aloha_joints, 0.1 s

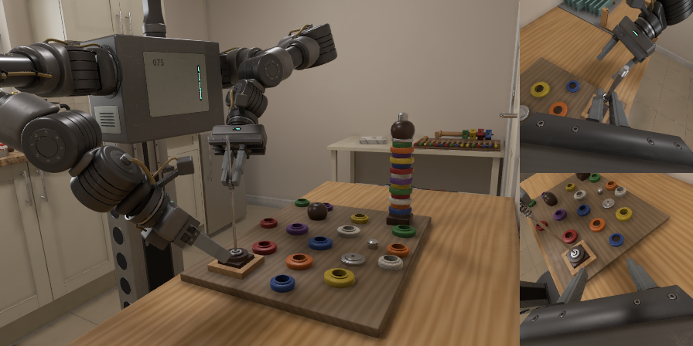R joints 92 62 -118 100 -24 20 -117, 540 -303 118, 25 68 -69, 94 -34 0, 70. L joints 98 -2 -106 102 -35 -23 -58, 486 -187 205, 31 -65 -69, -91 -42 0, 11. Torso joints 730. Camera 989 -715 379, -61 76 -22, 78 62 -5
[1.705, -0.028, -1.847, 1.784, -0.609, -0.407, -1.016, 0.10, 1.601, 1.088, -2.061, 1.754, -0.413, 0.351, -2.037, 0.64, 0.730]

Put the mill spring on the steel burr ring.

[1.625, -0.031, -1.892, 1.755, -0.549, -0.452, -1.093, 0.00, 1.601, 1.088, -2.061, 1.754, -0.413, 0.351, -2.037, 0.64, 0.730]
